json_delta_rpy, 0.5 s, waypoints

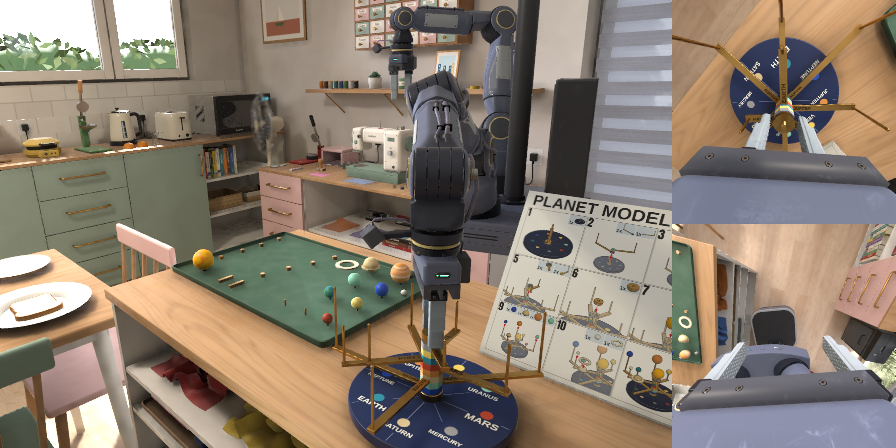R 353 -131 1247, 0 0 -100, 0 -100 0, 110. L -41 803 967, 0 0 -100, 44 -90 0, 39. Base. Camera -215 1416 1317, 45 -85 -29, -89 -46 -3

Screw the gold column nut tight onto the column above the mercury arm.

{"right": {"position": {"x": 0.6, "y": -0.4, "z": -0.2}, "rotation": {"roll": 0.0, "pitch": 0.1, "yaw": 0.0}}, "left": {"position": {"x": 0.1, "y": -0.1, "z": 0.4}, "rotation": {"roll": -0.4, "pitch": -0.1, "yaw": 64.9}}, "base": {"forward": -0.1, "left": -0.1, "turn_left": 0.0}}
